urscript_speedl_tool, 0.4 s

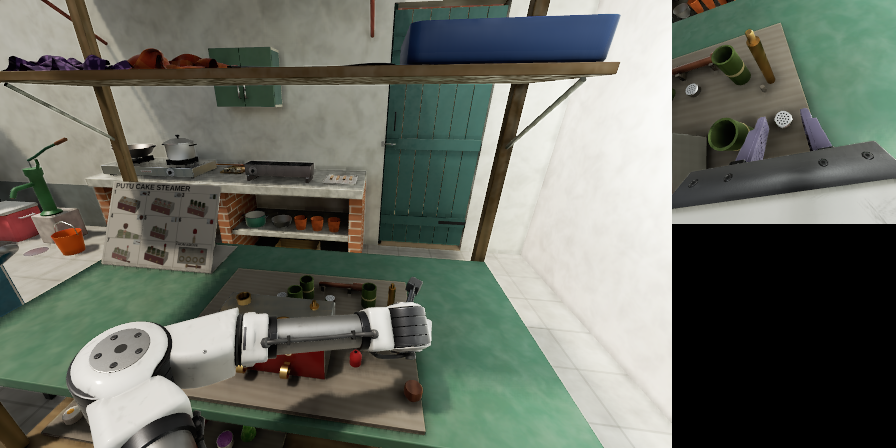R 140 482 483, 14 71 69, 98 0 -21, 45. Base. Head 20 24. Camera 541, 0 41 91, 100 0 0

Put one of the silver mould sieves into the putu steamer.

speedl(in_tool([-0.003, 0.001, 0.003, -0.01, 0.02, 0.01]), a=5)
rq_move(150)
set_base([0.000, 0.000, 0.000])
set_head([0.00, 0.00])
